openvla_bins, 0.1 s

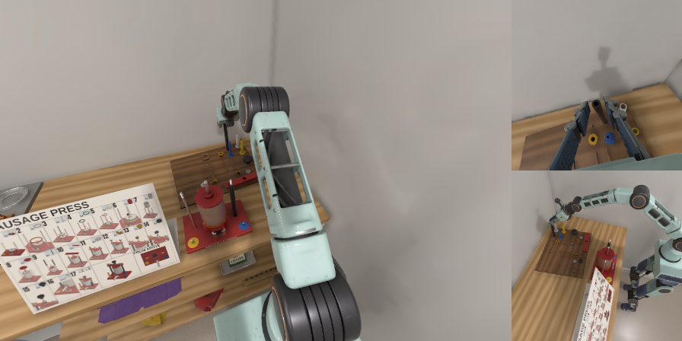R -159 -241 991, -24 3 97, 94 -24 24, 34. Base. Camera 710, 0 -71 -70

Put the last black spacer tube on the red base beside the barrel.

128 128 128 128 128 128 16 128 128 128
